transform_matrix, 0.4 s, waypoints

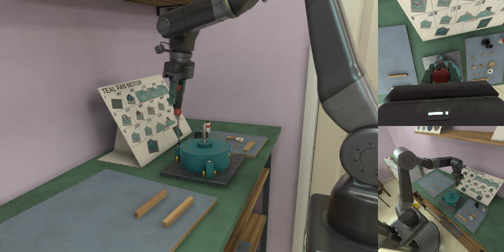R 594 -177 227, 18 -4 -98, -12 -99 1, 33. Base. Camera 187 648 403, 39 -88 -28, -92 -40 -3
matrix: 0.976 -0.125 0.180 0.594 -0.120 -0.992 -0.035 -0.177 0.183 0.013 -0.983 0.227; gripper: 0.033
base: 0.000 0.000 0.000

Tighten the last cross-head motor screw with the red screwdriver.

matrix: 0.674 0.726 0.136 0.594 0.717 -0.687 0.118 -0.174 0.179 0.018 -0.984 0.227; gripper: 0.023
